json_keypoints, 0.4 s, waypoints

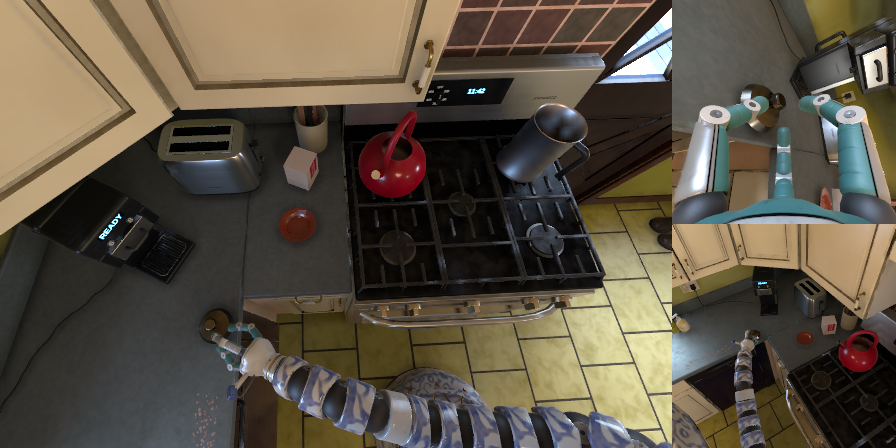R 424 774 990, 39 88 -26, 84 -23 49, 41, tips 0 -29 147, 25 14 147, -25 14 147. Camera 412 494 1775, 38 0 -92, 0 -100 1
{"arm": {"points": [376.5, 668.6, 1021.2, 397.7, 781.5, 974.6, 449.4, 767.4, 1004.7], "thumb": [0.0, -28.6, 147.1], "index": [25.1, 14.2, 146.6], "middle": [-25.0, 14.1, 146.6]}}

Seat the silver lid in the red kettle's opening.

{"arm": {"points": [409.1, 718.8, 991.9, 430.1, 831.8, 945.8, 482.1, 817.6, 975.8], "thumb": [0.0, -29.5, 147.0], "index": [25.3, 14.3, 146.7], "middle": [-25.3, 14.3, 146.6]}}
